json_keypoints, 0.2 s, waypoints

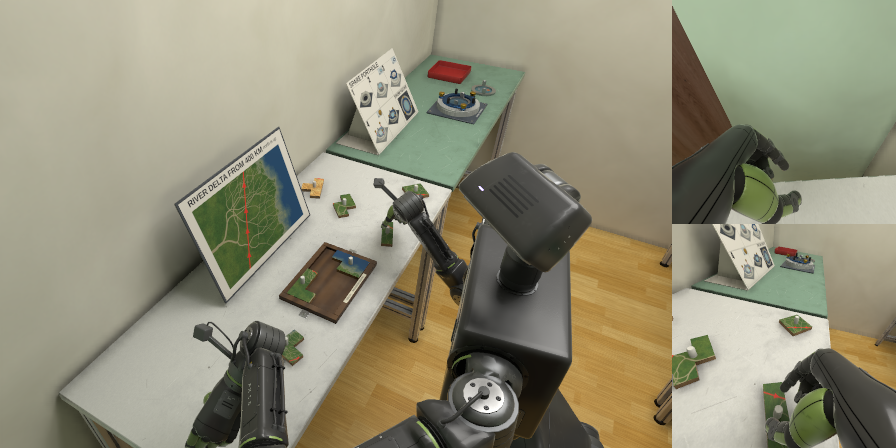R 351 -485 63, 45 -12 -89, -25 -97 0, 21, tips 16 22 124, 15 72 125, 6 44 74, -10 40 66, -21 38 59. L 512 308 122, 50 6 -87, 13 -99 1, 16, tips 15 -25 125, 16 -68 126, 6 -43 75, -10 -40 66, -21 -39 59. Base. Camera 120 633 983, 26 -73 -64, -94 -34 0
{"right": {"points": [297.5, -471.0, 168.9, 356.7, -465.2, 62.7, 346.3, -504.9, 62.7], "thumb": [15.6, 21.8, 124.5], "index": [15.1, 71.9, 125.5], "middle": [6.4, 43.7, 74.0], "ring": [-9.9, 40.4, 66.0], "little": [-21.4, 38.5, 59.3]}, "left": {"points": [452.3, 301.6, 225.9, 514.0, 290.6, 122.0, 509.5, 325.9, 121.7], "thumb": [15.3, -25.3, 124.7], "index": [15.5, -68.4, 125.7], "middle": [6.3, -43.4, 74.7], "ring": [-9.7, -40.0, 65.7], "little": [-21.2, -39.0, 59.3]}, "base": [0.0, 0.0, 0.000]}

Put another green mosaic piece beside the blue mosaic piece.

{"right": {"points": [296.9, -472.8, 149.0, 355.8, -468.5, 42.6, 344.9, -507.6, 42.7], "thumb": [15.5, 21.7, 124.5], "index": [15.3, 71.8, 125.3], "middle": [6.4, 43.5, 73.6], "ring": [-9.9, 40.4, 66.1], "little": [-21.0, 38.6, 58.8]}, "left": {"points": [452.2, 301.6, 225.7, 513.8, 290.8, 121.8, 509.4, 325.8, 121.5], "thumb": [15.3, -25.7, 124.7], "index": [15.4, -68.5, 125.8], "middle": [6.2, -43.3, 74.7], "ring": [-9.8, -40.0, 65.5], "little": [-21.0, -39.1, 59.3]}, "base": [-0.1, 0.0, 0.000]}
